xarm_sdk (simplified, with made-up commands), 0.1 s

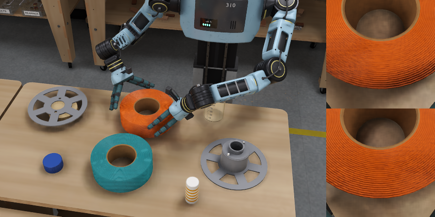R 376 -300 50, 41 53 -74, 79 -61 0, 112, tips 19 -93 114, 19 93 114, -19 93 114, -19 -94 114. L 453 -165 51, -25 -62 -74, -93 38 0, 112, tips 19 93 114, 19 -94 113, -19 -94 113, -19 94 113. Base. Camera 1511 12 1089, -72 -12 -68, -16 99 -1
right.set_servo_cartesian([375.5, -299.8, 49.6, -179.9, -42.1, 52.0])
right.set_gripper_position(850)
right.move_thumb(18.6, -93.4, 113.8)
right.move_index(18.6, 93.4, 113.8)
right.move_middle(-18.6, 93.4, 113.9)
right.move_ring(-18.6, -93.5, 113.9)
left.set_servo_cartesian([452.9, -164.8, 51.1, -180.0, -42.0, -112.3])
left.set_gripper_position(850)
left.move_thumb(18.6, 93.4, 113.7)
left.move_index(18.6, -93.7, 113.4)
left.move_middle(-18.6, -93.7, 113.4)
left.move_ring(-18.6, 93.6, 113.5)
base.move(0.0, 0.0, 0.0)

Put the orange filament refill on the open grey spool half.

right.set_servo_cartesian([375.5, -300.0, 37.8, -180.0, -42.0, 52.0])
right.move_thumb(18.6, -81.4, 121.8)
right.move_index(18.6, 81.3, 121.0)
right.move_middle(-18.6, 81.3, 121.0)
right.move_ring(-18.6, -81.2, 121.3)
left.set_servo_cartesian([452.8, -164.2, 37.4, -179.9, -41.9, -112.3])
left.move_thumb(18.6, 80.6, 121.7)
left.move_index(18.6, -80.5, 121.7)
left.move_middle(-18.6, -80.5, 121.7)
left.move_ring(-18.6, 81.5, 121.7)
base.move(0.0, -0.2, 0.0)
